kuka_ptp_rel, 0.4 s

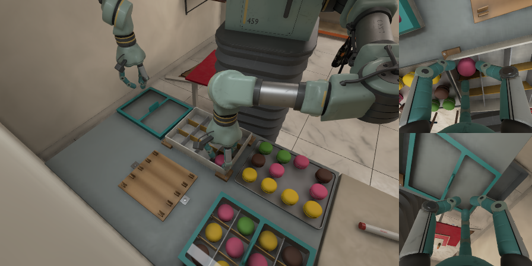R joints 107 83 -116 133 -125 98 -56, 318 -386 119, 0 0 -100, -23 -97 0, 21, tips 0 -19 147, 16 9 146, -16 9 147. L joints 80 11 -97 97 -137 102 -30, 459 -8 46, 6 4 -100, 6 -100 -3, 45, tips 0 30 146, 26 -15 147, -26 -16 146. Torso joints 464. Base. Camera 801 77 553, -60 -28 -75, -40 92 -2

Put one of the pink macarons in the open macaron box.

R: GRIP(21.5)
L: PTP_REL {A1 0.95, A2 0.03, A3 0.69, A4 0.76, A5 1.14, A6 0.84, A7 0.00}
L: GRIP(44.9)
L: SET_thumb({thumb_x 0.0, thumb_y -1.2, thumb_z 0.7})
